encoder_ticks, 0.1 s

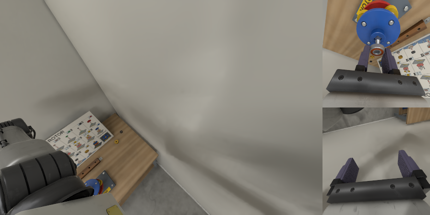R joints 151 53 -88 136 -28 96 -92, 189 -193 792, 0 0 -100, 0 100 0, 94. L joints -42 69 -75 126 -45 -68 139, -104 342 195, 21 12 -97, -51 86 0, 31. Torso joints 703. Base. Camera 213 47 960, 41 37 -83, 67 -74 0
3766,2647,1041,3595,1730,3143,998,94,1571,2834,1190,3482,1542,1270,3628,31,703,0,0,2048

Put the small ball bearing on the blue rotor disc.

3766,2647,1041,3595,1730,3143,998,94,1580,2819,1195,3457,1549,1285,3627,25,703,0,0,2048
